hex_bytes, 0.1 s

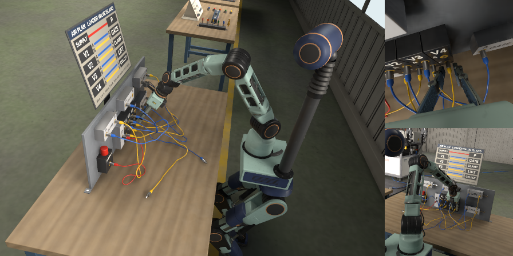R -168 868 1244, -50 86 9, 16 -1 99, 27. Base. Camera 955, 6 59 81, 99 -11 0

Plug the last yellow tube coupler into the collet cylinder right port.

7B87F96F58188037D2CEC800800800
